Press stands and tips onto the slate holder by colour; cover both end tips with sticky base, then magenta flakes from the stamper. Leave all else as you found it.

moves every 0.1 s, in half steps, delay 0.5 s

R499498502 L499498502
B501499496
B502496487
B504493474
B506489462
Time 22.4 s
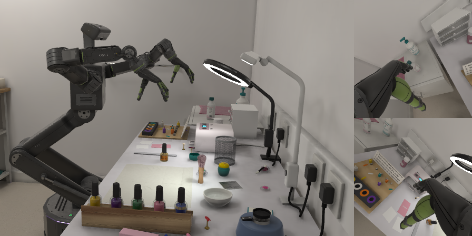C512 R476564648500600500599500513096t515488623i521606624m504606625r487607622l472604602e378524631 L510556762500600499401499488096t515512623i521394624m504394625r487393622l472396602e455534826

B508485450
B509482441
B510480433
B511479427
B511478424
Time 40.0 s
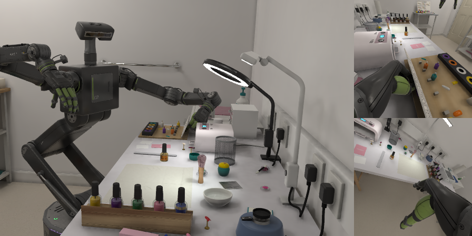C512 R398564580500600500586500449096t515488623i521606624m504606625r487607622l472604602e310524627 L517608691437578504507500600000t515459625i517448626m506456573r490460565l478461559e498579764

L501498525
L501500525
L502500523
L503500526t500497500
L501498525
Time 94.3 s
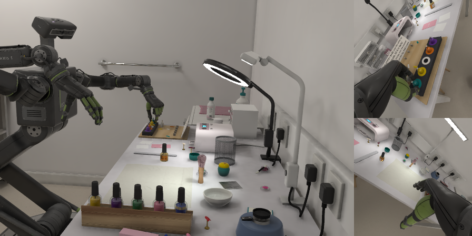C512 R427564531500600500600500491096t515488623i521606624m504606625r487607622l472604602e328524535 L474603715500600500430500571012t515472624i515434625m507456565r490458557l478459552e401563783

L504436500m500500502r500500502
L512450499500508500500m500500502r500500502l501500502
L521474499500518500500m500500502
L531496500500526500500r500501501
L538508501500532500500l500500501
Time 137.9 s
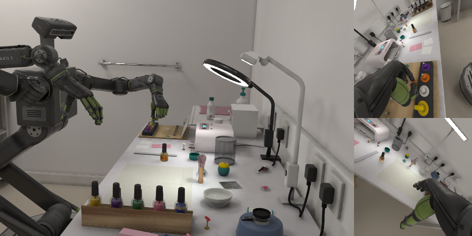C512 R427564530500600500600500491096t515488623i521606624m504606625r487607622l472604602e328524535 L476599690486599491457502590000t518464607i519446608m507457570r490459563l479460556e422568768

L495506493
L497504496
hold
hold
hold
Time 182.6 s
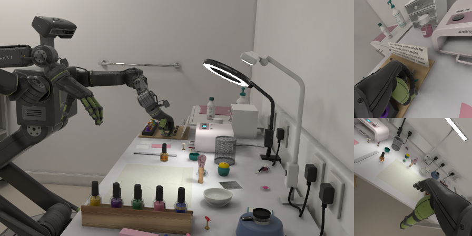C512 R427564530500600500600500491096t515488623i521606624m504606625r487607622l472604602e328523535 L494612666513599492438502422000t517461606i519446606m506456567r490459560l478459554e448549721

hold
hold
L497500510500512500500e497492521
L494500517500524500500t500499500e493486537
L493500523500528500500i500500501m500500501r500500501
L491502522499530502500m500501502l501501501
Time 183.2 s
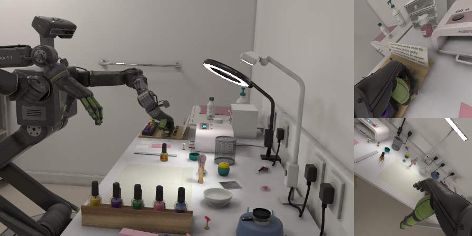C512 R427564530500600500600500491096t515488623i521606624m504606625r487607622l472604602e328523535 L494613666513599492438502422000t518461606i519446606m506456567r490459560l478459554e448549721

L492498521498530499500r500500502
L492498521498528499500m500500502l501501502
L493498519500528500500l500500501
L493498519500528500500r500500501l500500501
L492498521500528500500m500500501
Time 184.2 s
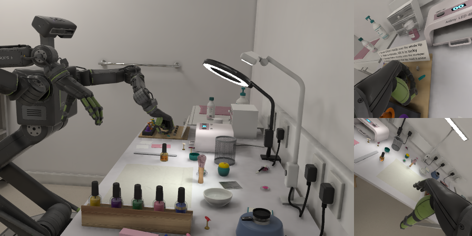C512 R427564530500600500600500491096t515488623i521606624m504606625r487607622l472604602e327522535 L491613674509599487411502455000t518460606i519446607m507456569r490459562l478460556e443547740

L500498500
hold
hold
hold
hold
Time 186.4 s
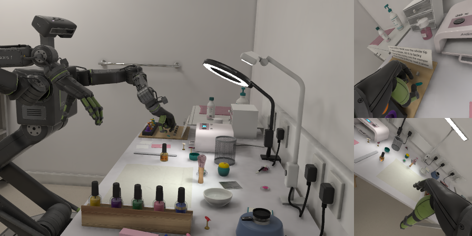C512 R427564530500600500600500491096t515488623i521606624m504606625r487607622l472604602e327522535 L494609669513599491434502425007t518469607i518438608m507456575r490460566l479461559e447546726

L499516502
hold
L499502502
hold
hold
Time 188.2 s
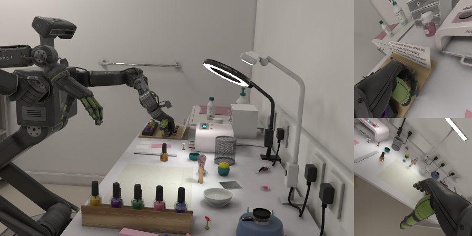C512 R427564530500600500600500491096t515488623i521606624m504606625r487607622l472604602e328523535 L495613668513599492441502419000t518464606i519445608m507456575r490460566l479461559e448549721

Lm500500498r500499498
hold
hold
L496500507500510500500
L491500514500522500500
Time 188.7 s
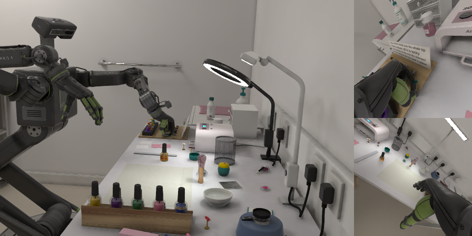C512 R427564530500600500600500491096t515488623i521606624m504606625r487607622l472604602e328523535 L495614668513599492441502419000t518465606i519446608m507456572r490460564l479461558e448549721

L489500519500526500500
L490500520498526499500
L490500520500528500500
L491500518500528500500
L489500517500526500500
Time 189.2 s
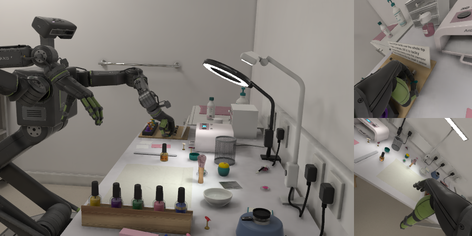C512 R427564530500600500600500491096t515488623i521606624m504606625r487607622l472604602e328523535 L495613669513599492437502422000t518465606i519446608m507456570r490459561l478460556e448548722

L489500517500526500500e487488536
L491500518500526500500
L491500518500526500500
L491500518500528500500
L491500518500526500500
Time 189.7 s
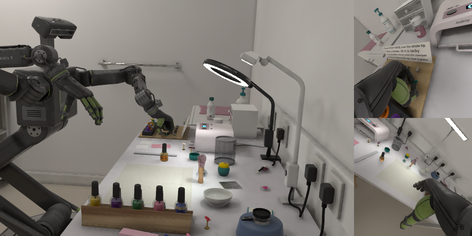C512 R427564530500600500600500491096t515488623i521606624m504606625r487607622l472604602e328523535 L492613673510599489420502440000t518465606i519446608m507456570r490459561l478460556e445547734

L495500511498516499500
hold
hold
L499500502
hold
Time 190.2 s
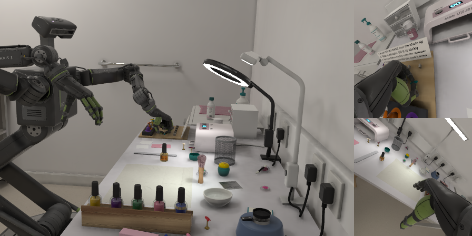C512 R427564530500600500600500491096t515488623i521606624m504606625r487607622l472604602e328523535 L490613677507599487407502462000t518465606i519446608m507456570r490459561l478460556e441545744

hold
hold
Lt500498499i501503499
L499498502m500500499
L499496502l501500499
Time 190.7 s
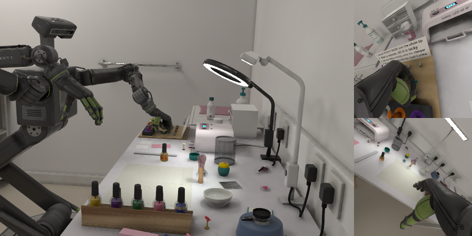C512 R427564530500600500600500491096t515488623i521606624m504606625r487607622l472604602e328523535 L489613678507599486406502466000t518465606i519446608m507456570r490459561l478460556e439546747

L502494501r500500499
L502494501
L500494500
hold
Lt500498499
Lt500498500
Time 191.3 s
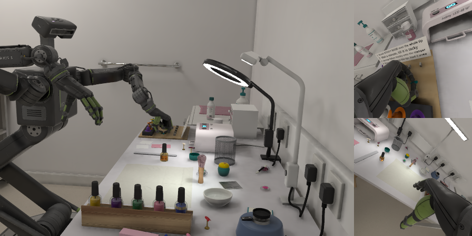C512 R427564530500600500600500491096t515488623i521606624m504606625r487607622l472604602e328523535 L489613678507599486406502466000t518465606i520447608m507456569r490459561l479460555e439545748

hold
hold
hold
Li500502499
hold
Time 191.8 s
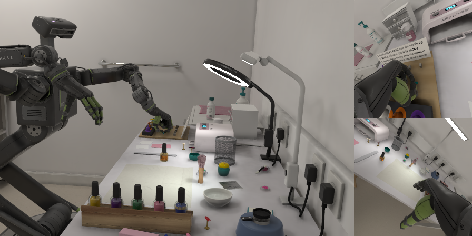C512 R427564530500600500600500491096t515488623i521606624m504606625r487607622l472604602e328523535 L489612678507599486406502466000t518464606i520448607m507456569r490459561l479460555e439545747

hold
L501504503
L501506503i500501500
Lt500499500
Lt500501500i500499500
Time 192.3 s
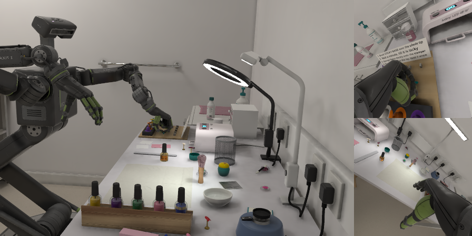C512 R427564530500600500600500491096t515488623i521606624m504606625r487607622l472604602e328523535 L489612678507599486406502466000t517463606i520448607m507456569r490459561l479460555e439545747

Lt500504501i500497500
Lt500506501i500495500
Lt500508502i498490500m500500503r500500502l500500502
L499500502500500500500t500502500m500500504l500501502
Li499495500m499500504l500501503
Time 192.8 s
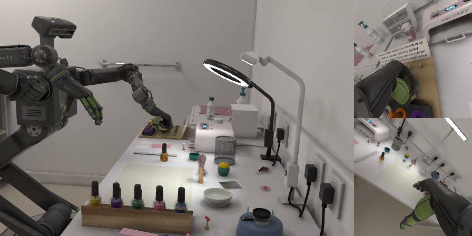C512 R427564530500600500600500491096t515488623i521606624m504606625r487607622l472604602e328523535 L489612678507599486406502466000t517463606i519448608m507456569r490459561l479460555e439545747

Lr500500502
Lm500500502r500500502l500500502
Ll500500502
Lm500500501r500500502
hold
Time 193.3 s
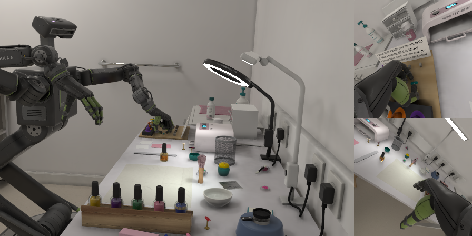C512 R427564530500600500600500491096t515488623i521606624m504606625r487607622l472604602e328523535 L489613678507599486406502466007t517469607i518438607m507456572r490459562l479460557e439546747

L499496502500502500500
L499484502500508500500
L500472500500516500500
L502466501500518500500
L501470503500516500500
L499482502500510500500e493486510
L499492502
hold
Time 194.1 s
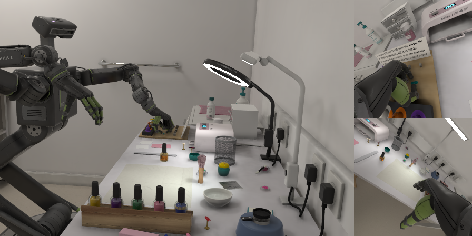C512 R427564530500600500600500491096t515488623i521606624m504606625r487607622l472604602e328523535 L489612678507599486405502469006t517468606i518437607m506456574r490459566l478461560e439545748

hold
hold
hold
hold
L501512503500512500500
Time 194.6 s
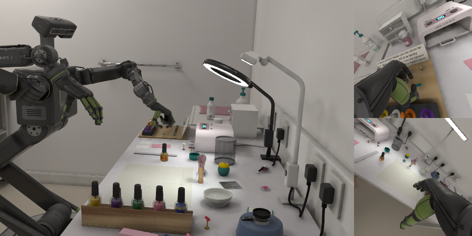C512 R427564530500600500600500491096t515488623i521606624m504606625r487607622l472604602e328522535 L489606678505599485402502480006t517468606i518437607m506456574r490459566l478461560e437542751

L502524501500524500500
L501528503500526500500
L501526503500522500500
L499520502498514499500
L500512500
L499506502
hold
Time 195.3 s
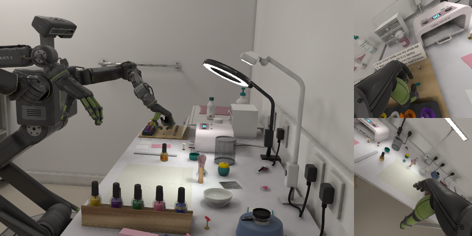C512 R427564530500600500600500491096t515488623i521606624m504606625r487607622l472604602e328522535 L489609678504599485401502488006t517468606i518437607m506456574r490459566l478461560e436543752

hold
Lt501500501
hold
hold
Lt500496501i500505500
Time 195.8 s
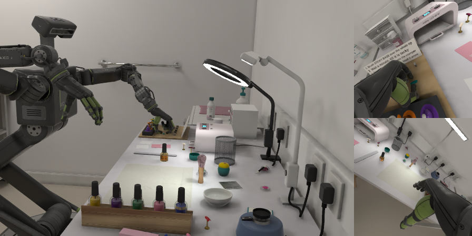C512 R427564530500600500600500491096t515488623i521606624m504606625r487607622l472604602e328522535 L489613678502599484400502499006t517468606i518437607m506456574r490459566l478461560e435546754

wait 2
Li500505500
hold
Lt500497500i500505500
Lt500502500i500505500
Lt500499499i500502499m500500499r500500499l500500499
Lm500500497r500500497l500500498
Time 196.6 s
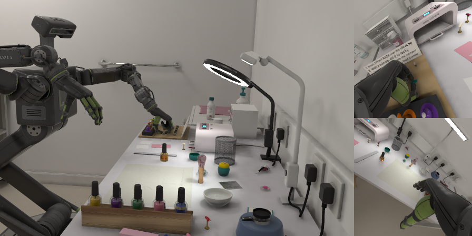C512 R427564530500600500600500491096t515488623i521606624m504606625r487607622l472604602e328522535 L489613678502599484400502499002t517466607i518442608m506457574r490459566l479461560e435546755

L501502503t500497499i500502498l501500497
Lm500500497r500500497
Lm500500497l501499498
Lr499499498l500499498
hold
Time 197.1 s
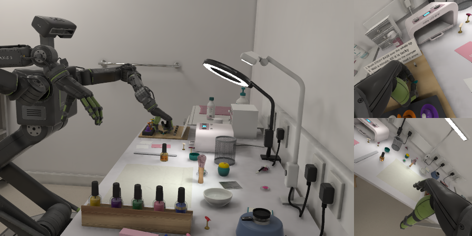C512 R427564530500600500600500491096t515488623i521606624m504606625r487607622l472604602e327522535 L489613678502599484400502499000t517466606i519446608m506457573r490459565l478461559e435546755

Lm500500499
hold
Lt501497499i501503499m500500499r500500499l500500499
Lt501496499m500500498r500500498
Ll500500498
Lr500499499
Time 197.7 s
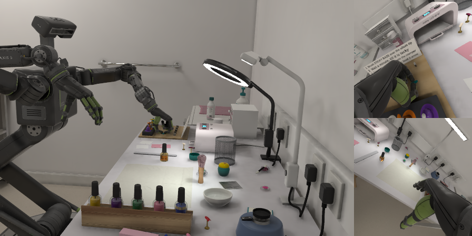C512 R427564530500600500600500491096t515488623i521606624m504606625r487607622l472604602e328522535 L489613678502599484400502499000t517465606i519446608m506456569r490459561l479460555e435546755

hold
hold
hold
L502500501
L502498501
Lt500497499
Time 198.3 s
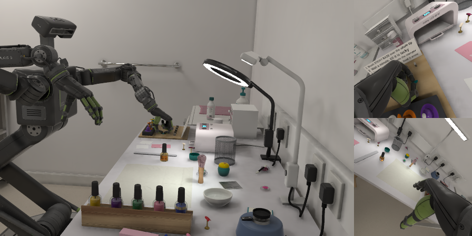C512 R427564530500600500600500491096t515488623i521606624m504606625r487607622l472604602e328522535 L489613678502599484400502499000t518465606i520447608m506456567r490459559l478460553e435546755

L499496502i500502499m500500501l501500501
L499494502r500501501
L499494502
hold
hold
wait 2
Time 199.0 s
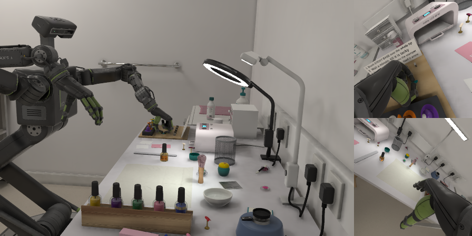C512 R427564530500600500600500491096t515488623i521606624m504606625r487607622l472604602e327522535 L489613678502599484400502499000t518465606i519447608m506456567r490458559l478460553e435546754

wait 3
L502498514t500498499m500500501r500500501l500500501
L502498528
L502500532i500501499e486492520
L502500532m500500501r500500501l501500501e483490521
L505498531500502500500m500500502e483496521
L502500532
L504496533r500500501l500500501
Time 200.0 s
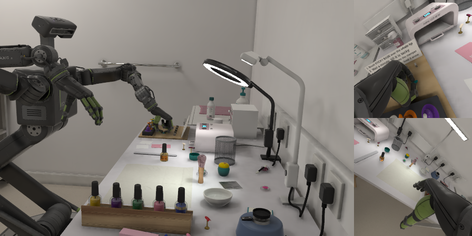C512 R427564530500600500600500491096t515488623i521606624m504606625r487607622l472604602e327522535 L489612678502599484400502499000t518465606i519447608m506456568r490459560l479460554e435546755

L501502534
L502500532t500499499
L502498532
L504498533
L502500532
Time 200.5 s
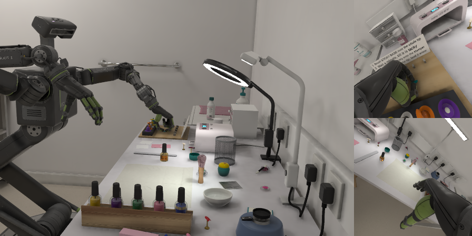C512 R427564530500600500600500491096t515488623i521606624m504606625r487607622l472604602e328523535 L490612687502599484400502500000t517464606i519446608m506457570r490459562l479460556e430545761

L503500530
L503500530
L504498533
L504498533
L504500533
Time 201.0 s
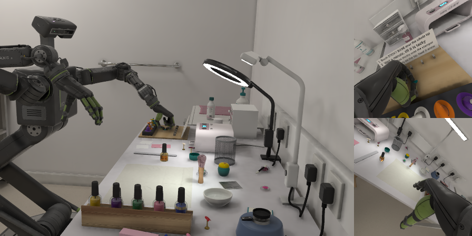C512 R427564530500600500600500491096t515488623i521606624m504606625r487607622l472604602e328523535 L491612695502599484400502500000t517465606i519446608m506457570r490459562l478460556e425546766

L503500530502502501500
L503500530e486494511
L503498530e486496511
L502498532e482498514
L501500530
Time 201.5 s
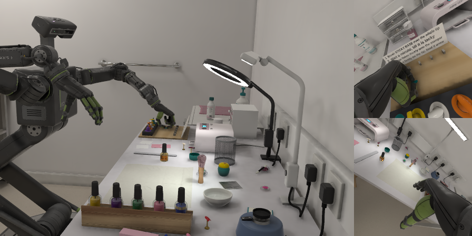C512 R427564530500600500600500491096t515488623i521606624m504606625r487607622l472604602e328523535 L492612703502599484400502499000t517465606i519446608m506457570r490459562l478460556e421546771

L502502519
hold
hold
hold
hold
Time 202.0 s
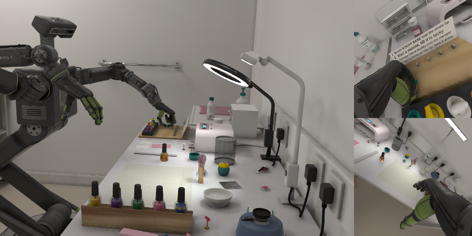C512 R427564530500600500600500491096t515488623i521606624m504606625r487607622l472604602e328522535 L493612712502599485400502500000t517465606i519446608m506457570r490459562l478460556e417546774

L500498500
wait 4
L500498500
hold
hold
hold
L500496500
L500492500t500498499i500501500
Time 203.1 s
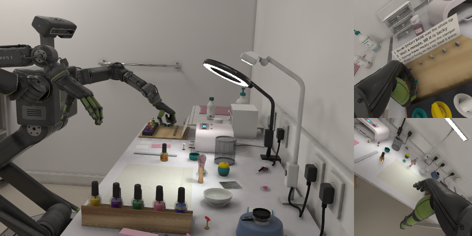C512 R427564531500600500600500491096t515488623i521606624m504606625r487607622l472604602e328522535 L493612714502599485400502500000t517465606i519446608m506457570r490459562l478460556e415546775

L500486500
L500484500
L502480501
L501478503
L501476503
L500476500
L500478500
L497478501
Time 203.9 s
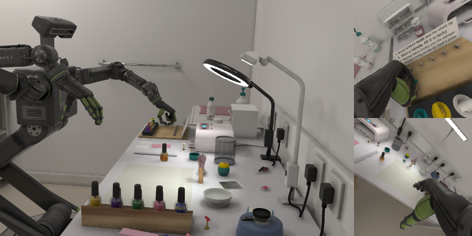C512 R427564531500600500600500491096t515488623i521606624m504606625r487607622l472604602e328522535 L493610713502599485400502500000t517464606i519446608m506457570r490459562l478460556e415545775

L495478502
L490480502
L483486503
L476490504
L474494503
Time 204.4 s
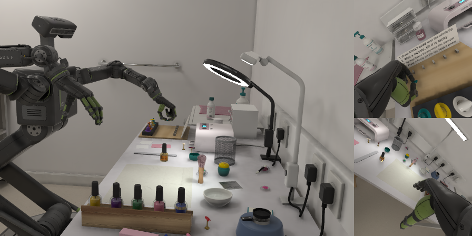C512 R427564531500600500600500491096t515488623i521606624m504606625r487607622l472604602e328522535 L493605714502599485400502500000t517464606i519446608m506457570r490459562l478460556e414544776

L474498503
L474500503
L475500506
L475498506
L474498503
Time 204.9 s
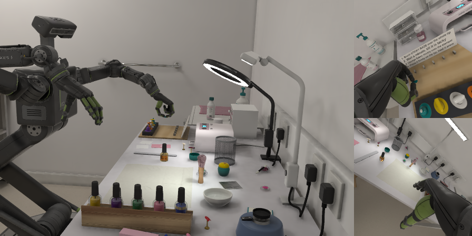C512 R427564531500600500600500491096t515488623i521606624m504606625r487607622l472604602e328522535 L490600714502599485400502500000t517464606i519446608m506457570r490459562l478460556e411543778

L474500503e483496507
L474500503
L474498503
L476500504
L484504506499500502500
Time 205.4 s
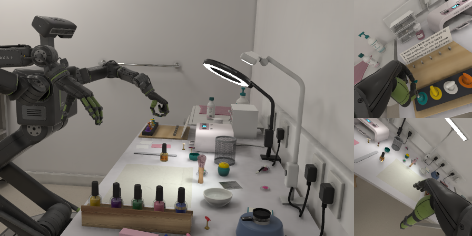C512 R427564531500600500600500491096t515488623i521606624m504606625r487607622l472604602e328522535 L482600715502599485400502500000t517464606i519446608m506457570r490459562l478460556e406545781

L492508503
L497506501
hold
L500500500
hold
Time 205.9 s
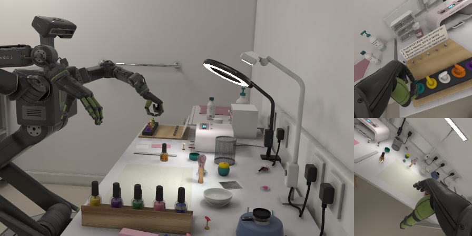C512 R427564531500600500600500491096t515488623i521606624m504606625r487607622l472604602e328523535 L476600716502599485400502500000t517464606i519446608m506457570r490459562l478460556e401545783

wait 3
L502502501
L502504501
L502506501
L502506501
hold
L502502501
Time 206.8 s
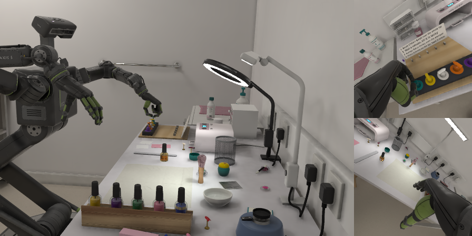C512 R427564531500600500600500491096t515488623i521606624m504606625r487607622l472604602e328523535 L474601716501599484400501500000t517464606i519446608m506457570r490459562l478460556e400546784

hold
hold
Lt500499500
Lt500500501i500500501
Lt500502500i500498500
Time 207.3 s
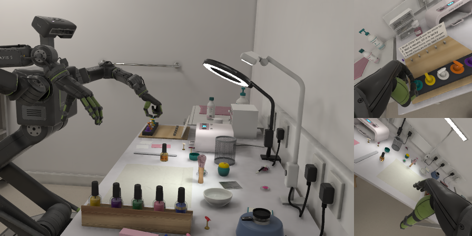C512 R427564531500600500600500491096t515488623i521606624m504606625r487607622l472604602e328523535 L474602716501599484400501500000t517464606i519446608m506457570r490459562l478460556e400546784

Lt500505500i499495500
Lt500505501
Lt500502500i499494500
Lt500499500m500500502r500500502l500500502
hold
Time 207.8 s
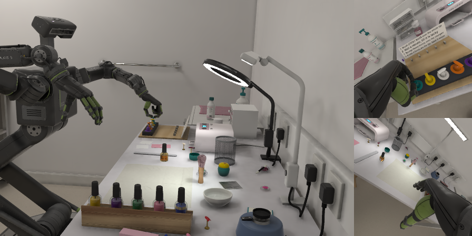C512 R427564531500600500600500491096t515488623i521606624m504606625r487607622l472604602e328523535 L474602716501599484400501500000t517465606i519446608m506457570r490459562l478460556e401546783

L500494500m500500502r500500502l500501502
L502488501m500500502
L502488501m500500502r500501501
Lr500501501l501500501
hold
